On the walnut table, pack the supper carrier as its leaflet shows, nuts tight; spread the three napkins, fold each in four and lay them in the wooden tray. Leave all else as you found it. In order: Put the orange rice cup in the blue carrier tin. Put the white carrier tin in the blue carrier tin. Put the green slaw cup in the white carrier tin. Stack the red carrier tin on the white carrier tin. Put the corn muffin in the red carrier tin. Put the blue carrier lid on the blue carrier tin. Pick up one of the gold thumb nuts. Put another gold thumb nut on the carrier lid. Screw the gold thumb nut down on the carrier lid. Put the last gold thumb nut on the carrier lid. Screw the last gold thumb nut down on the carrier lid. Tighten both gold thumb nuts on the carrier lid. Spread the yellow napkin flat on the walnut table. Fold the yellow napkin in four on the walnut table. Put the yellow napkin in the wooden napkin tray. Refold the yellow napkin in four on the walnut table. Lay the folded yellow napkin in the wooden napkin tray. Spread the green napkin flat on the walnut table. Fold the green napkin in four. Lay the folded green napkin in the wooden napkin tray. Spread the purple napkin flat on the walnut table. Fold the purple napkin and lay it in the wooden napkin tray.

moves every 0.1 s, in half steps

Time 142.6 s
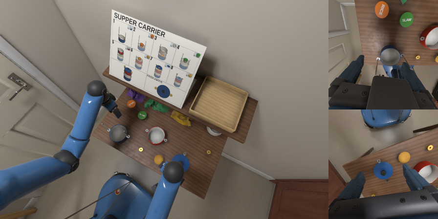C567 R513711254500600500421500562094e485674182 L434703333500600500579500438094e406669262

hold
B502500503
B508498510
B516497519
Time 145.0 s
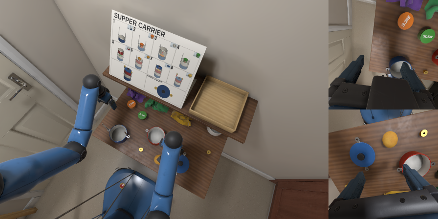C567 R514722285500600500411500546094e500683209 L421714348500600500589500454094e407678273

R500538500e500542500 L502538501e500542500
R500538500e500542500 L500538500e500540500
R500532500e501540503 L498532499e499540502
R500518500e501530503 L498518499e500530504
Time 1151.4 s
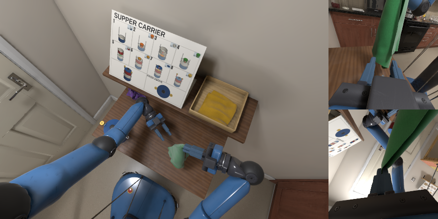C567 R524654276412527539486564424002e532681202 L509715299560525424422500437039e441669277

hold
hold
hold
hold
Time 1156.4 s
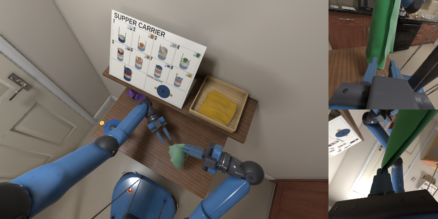C567 R524654276412527539486564424002e532681202 L510717294553525419416500446032e444668277

L502500496
L503500495
L503502493500500500497
L504502491
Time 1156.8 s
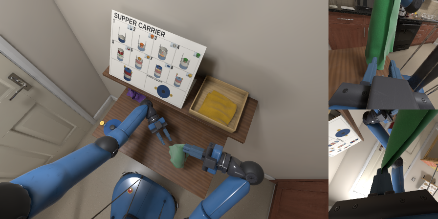C567 R524654276412527539486564424002e532681202 L510717292552525419416500446032e444669277

L505502489
L508504488
L508504488
L508502488
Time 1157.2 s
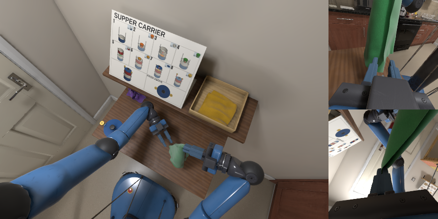C567 R524654276412527539486564424002e532681202 L512718290552525419416500446029e444670275

L508502488
L508504488
L506504487
L505502489
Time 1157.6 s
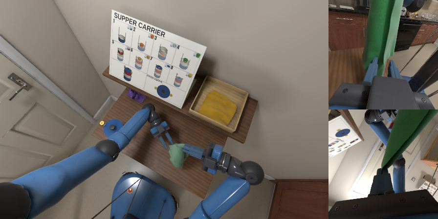C567 R524654276412527539486564424002e532681202 L513719287552525419416500446029e445671273

L503500493
L503500495
hold
L501500498
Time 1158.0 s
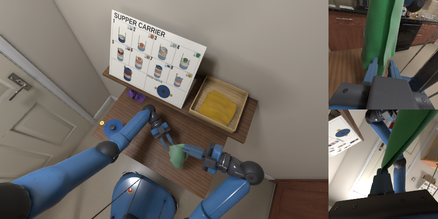C567 R524654276412527539486564424002e532681202 L514719286552525419416500446029e445671272

hold
L500500500
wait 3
L501500498500500500497
hold
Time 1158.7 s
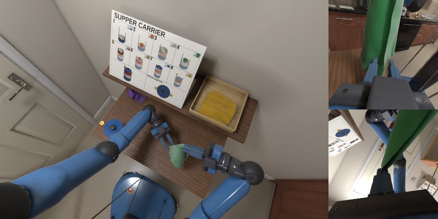C567 R524654276412527539486564424002e532681202 L514719286552525419416500446029e445671272

L499500497500500500493
L499500497
L499500497500500500495
L500500496
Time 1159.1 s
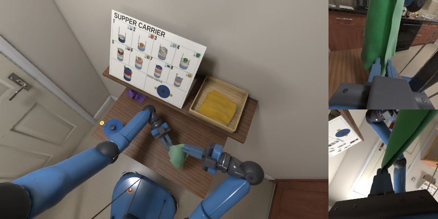C567 R524654276412527539486564424002e532681202 L514719286552525419416500446017e444671272

L500500496500500500494
L500500496
hold
hold
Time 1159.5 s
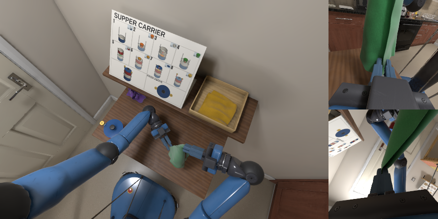C567 R524654276412527539486564424002e532681202 L514719285552525419416500446011e444672271

L500500500500500500497
L499500497500500500509
hold
hold
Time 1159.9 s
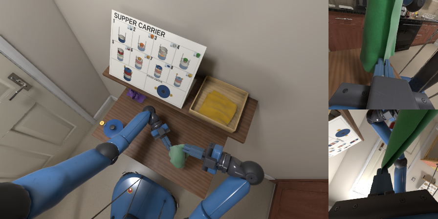C567 R524654276412527539486564424002e532681202 L514719284552525419416500446005e444672271

hold
hold
hold
hold
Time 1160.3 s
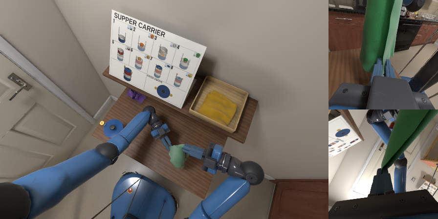C567 R524654276412527539486564424002e532681202 L514719284552525419416500446010e444672271

L500500500500500500497
hold
hold
hold
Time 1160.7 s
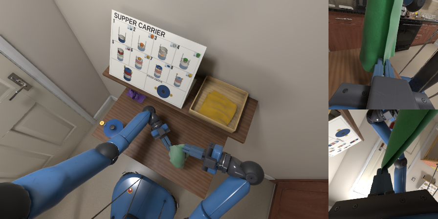C567 R524654276412527539486564424002e532681202 L514719284552525419416500446003e444672271

hold
hold
L501500498500500500497
hold
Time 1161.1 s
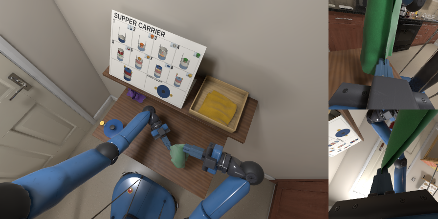C567 R524654276412527539486564424002e532681202 L514719284552525419416500446002e444672271

L498498499
hold
L500500500
L500500500500500500504
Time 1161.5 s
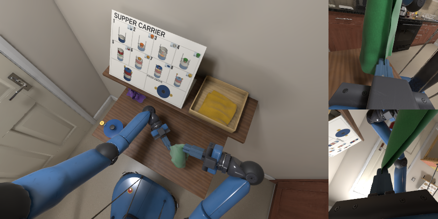C567 R524654276412527539486564424002e532681202 L514719284552525419416500446002e444672271

hold
hold
hold
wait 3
R502500501 L498500499502500501500
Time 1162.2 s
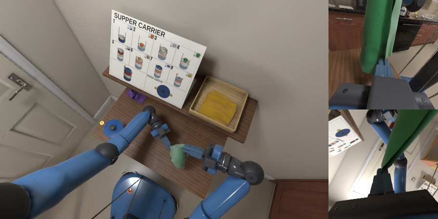C567 R524654276412527539486564424002e532681202 L514719284552525419416500446002e444672271

R502500501500502500500 L496498503502498501500
R504502500498504499500 L495496506502494501500
R506504501498508499500 L491494509504492502500
R508504502499510497500 L489494510505490504500
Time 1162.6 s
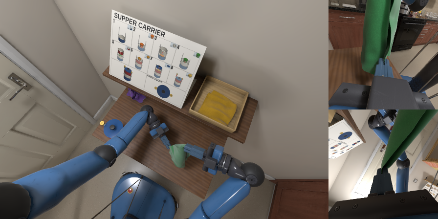C567 R525655276414527542483563424002e531682201 L513719286556528422418500442002e442674268

R511506501499512497500 L485492513506488505500
R513506501499512497500 L484492515506486505500
R512506503499512497500 L486492516506486505500
R514506504499512497500 L485492517506484505500
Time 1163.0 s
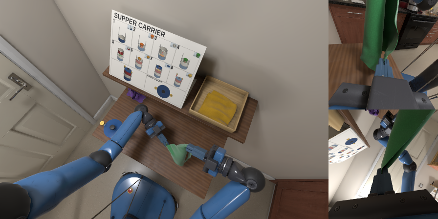C567 R528656277419530550477563426002e530682199 L509717290562535430425500434002e436678263

R514508502499512497500 L483490517506484505500
R514508502499512497500 L484488515508486506500
R514508502497512496500 L487488514512486508500
R516510503497510496500 L489486515514486507500
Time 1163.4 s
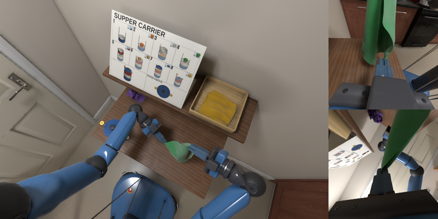C567 R531658278424532556472563427002e529683197 L506714293568543440433502426002e432680258

R516510503499508497500 L491482515517486506500
R517512506499508497500 L491480515521486508500
R517512506499508497500 L491480515523486508500
R518512504497506496500 L491480515521488508500
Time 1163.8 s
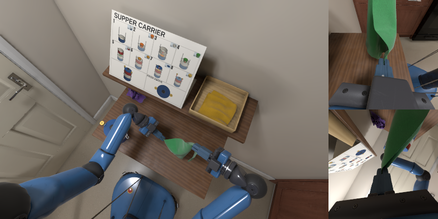C567 R535661279428534560469562428002e529683196 L504710297570556455441510420002e428682252

R518512504497506496500 L491480514521488508500
R518512504499506497500 L491480515523488508500
R516512503498506499500 L491480514521488508500
R510506502498504499500 L494486508514492504500
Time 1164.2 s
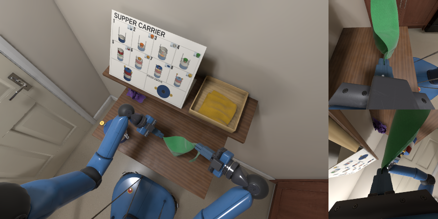C567 R539664280431536563467562428002e529683196 L502706300570565471447520417002e427684247

hold
hold
hold
hold
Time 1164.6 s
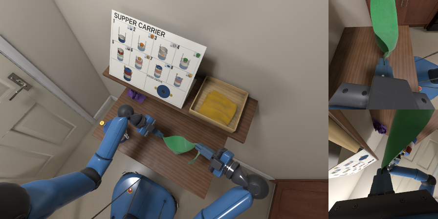C567 R539664280431537563467562428002e529683196 L502706300570566472448520417002e426684246

hold
hold
hold
hold
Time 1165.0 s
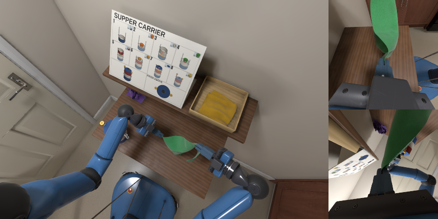C567 R539664280431537563467562428002e529683196 L502706300570566472448520417002e426684246

hold
hold
hold
hold
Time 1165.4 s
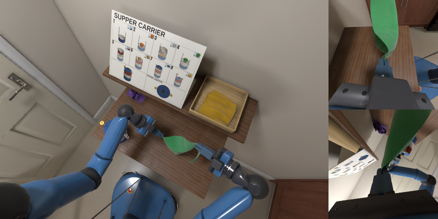C567 R539664280431537563467562428002e529683196 L502706300570566472448520417002e426684246

hold
hold
hold
hold
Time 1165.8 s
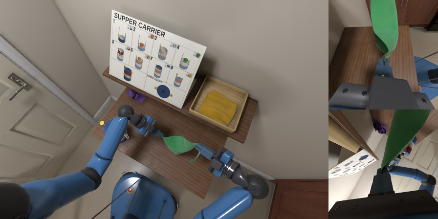C567 R539664280431537563467562428002e529683196 L502706300570566472448520417002e426684246

hold
hold
hold
hold
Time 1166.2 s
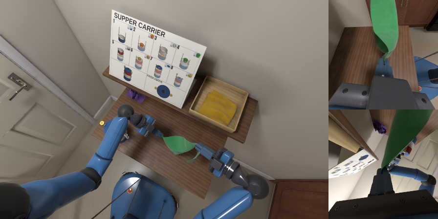C567 R539664280431537563467562428002e529683196 L502706300570566472448520417002e426684246

hold
hold
hold
R508504502500504500500 L497490507510494502500
R516510503499506497500 L491482514519488507500
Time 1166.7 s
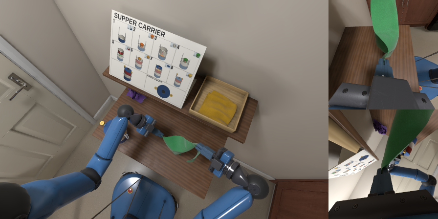C567 R540664280432537564467562429002e529683195 L502705300570567475449522417002e426684246

R518512504499506497500 L491478515523488508500
R516512503499506497500 L491476515523488508500
R518514504499506497500 L491478515523486507500
R519516507500506496500 L492478516523488507500
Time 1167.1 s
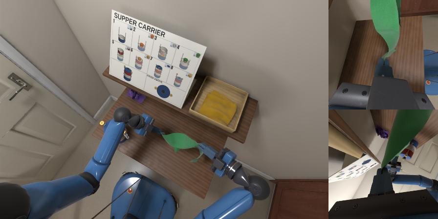C567 R543667281436539566465562430002e530683195 L499700304567574494455534417002e424685242

R518516508503506495500 L496478518522488506500
R517518510504504495500 L498478519524488505500
R516522512506502496500 L498480519524490505500
R516522512507502494500 L500480520525490503500
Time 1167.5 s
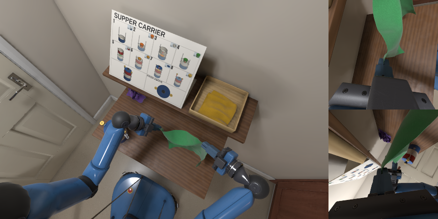C567 R547671283439539569465565433002e529683195 L499695308563576513460547421002e424685239

R516522512507502494500 L501480521525490503500
R516522512509502495500 L500480520525490503500
R516522512510502493500 L500478520525488503500
R516522512508502493500 L501478521527488504500
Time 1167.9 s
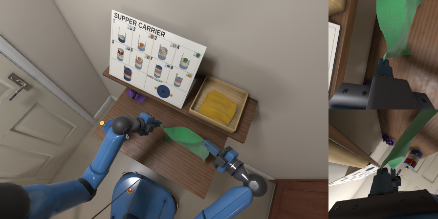C567 R551676286441537572467571437002e529683195 L499691313560573533465560428002e422685236

R516522512507502494500 L500480518525490503500
R516520512507502494500 L500480518523490502500
R514520513507502494500 L501484521524490500500
R514518513507502494500 L503486521524492500500
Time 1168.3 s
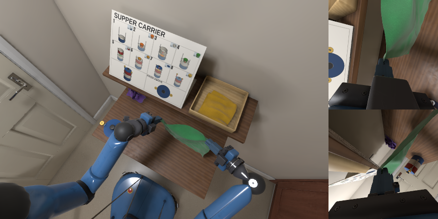C567 R555681289444535575469575442002e530683195 L499687317555567550469572438002e421685234

R512514512507502494500 L504492520521492499500
R511510514507502494500 L507496519519492498500
R510508516507502494500 L507498519520494496500
R511508514505502494500 L507500519518494495500
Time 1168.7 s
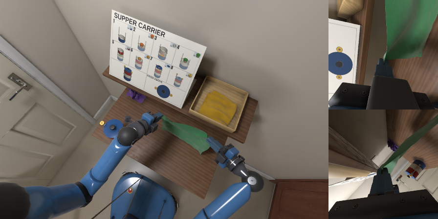C567 R557684292445533577472579446002e531683196 L500686321553559561473580447002e420685232

R508506511504502495500 L506500516513494495500
R507504510504502497500 L504500511510496498500
R504502506 L503500508507498499500
R503502504501502498500 L502500505505498498500
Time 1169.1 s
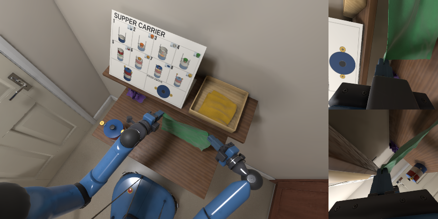C567 R559685294447533579473581448002e531683196 L501686324552551569477586454002e419685231

hold
hold
hold
hold
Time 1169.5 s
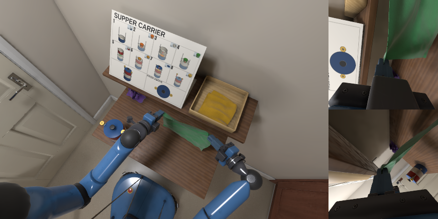C567 R559685295448533579473582449002e531683196 L502686325552550570477586455002e419685231

L500500500
hold
hold
hold
